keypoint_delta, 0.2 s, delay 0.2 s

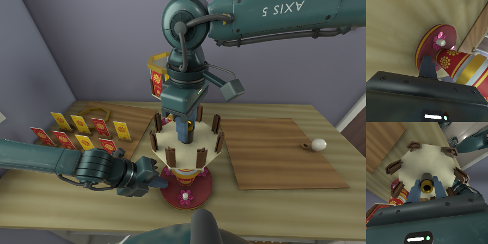R 8 247 252, 1 100 -1, -45 0 -90, 31. L -60 448 229, 62 76 21, 72 -65 23, 0. Base. Head 6 41. Camera 483, 0 66 75, 100 0 0

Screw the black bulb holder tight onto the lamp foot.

R502500500517500462478500535 L501504500498502500498502500 B500500500 E500500
